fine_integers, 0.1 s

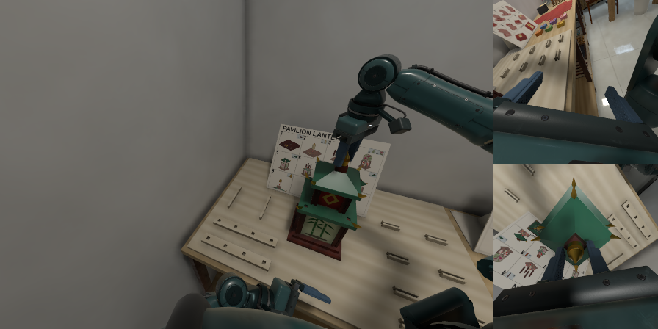R 421 -375 343, -1 1 -100, -31 95 1, 38. L 163 -195 97, -44 -81 -39, -60 58 -55, 110. Base. Camera 113 -22 628, 76 -20 -62, -26 -97 0
42125,-37494,34297,4941,-30947,-122,3825,16279,-19465,9656,4706,-20930,10763,11000,0,0,0

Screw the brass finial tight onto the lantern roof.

42156,-37491,34302,4983,-30943,-124,3825,16305,-19450,9659,4705,-20931,10763,11000,-4,7,-1
